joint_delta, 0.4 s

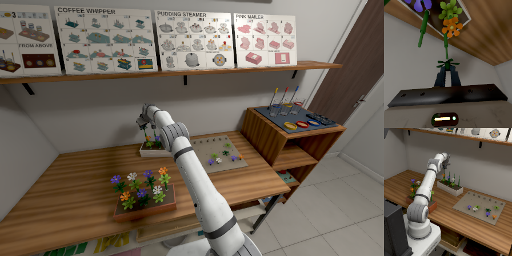R joints -19 59 43 17 43 -29, 861 317 244, 48 38 -79, -62 78 -1, 12. Torso joints 536. Base. Camera 10 131 765, 81 -18 -56, -21 -98 0

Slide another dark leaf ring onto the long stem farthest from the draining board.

R500504498499501506489 B500500500
